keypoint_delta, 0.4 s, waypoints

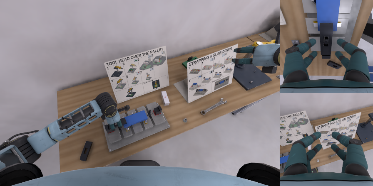R 389 319 376, -7 64 76, 100 0 9, 24, tips 19 -20 131, 19 20 131, -19 20 131, -19 -20 131. L -135 658 235, 0 100 1, 37 1 -93, 49, tips 19 33 131, 19 -32 131, -19 -33 131, -19 32 131. Base. Head 0 57. Camera 1587, 0 84 54, 100 0 0

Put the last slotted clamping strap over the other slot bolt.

R500500500504500500496500499i500500500m500500500r500499500 L438491455524500507475501487t500502500i500498500m500498500r500502500 B500500500
